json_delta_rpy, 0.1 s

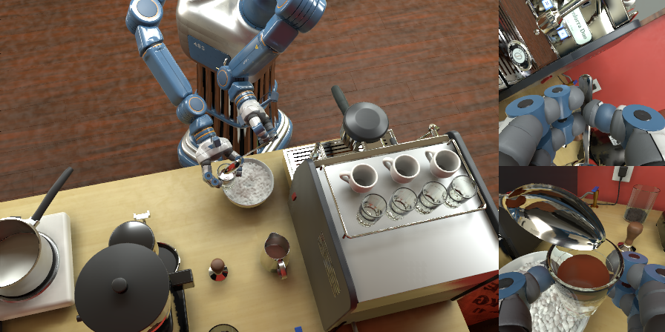R 585 344 127, 43 84 -34, 89 -46 -1, 44, tips 0 -33 116, 15 33 117, -15 34 117. L 472 404 233, 52 85 -7, 40 -18 90, 0, tips 0 13 108, 16 -7 112, -15 -7 111. Camera 1077 693 1357, -40 -22 -89, -53 85 3

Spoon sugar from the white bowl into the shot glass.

{"right": {"grip": 0.26}, "left": {"position": {"x": -0.7, "y": -1.4, "z": -0.4}, "rotation": {"roll": 0.9, "pitch": -0.6, "yaw": -0.1}}}
